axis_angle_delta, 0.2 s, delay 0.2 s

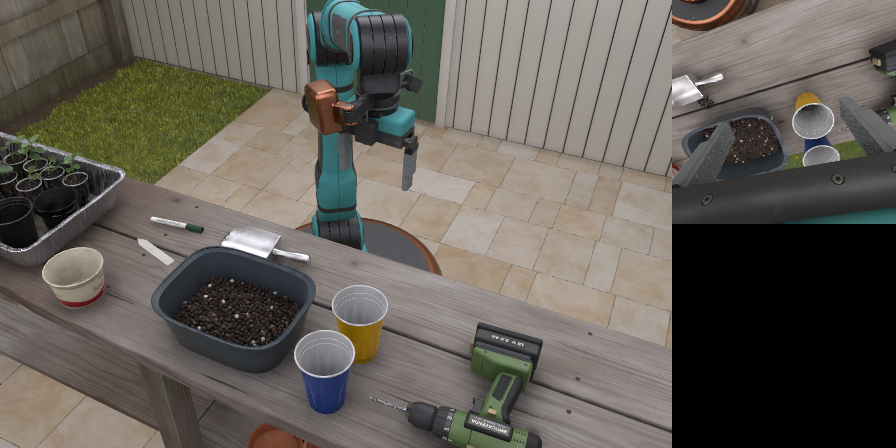R 502 309 308, 1 -1 -100, 8 100 -1, 107. Camera 1334 675 922, -69 -37 -62, -46 89 -2

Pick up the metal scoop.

position: -0.9 -4.8 -4.8; rotation: -0.08 -0.09 -0.99 25.9; gripper: 10.0
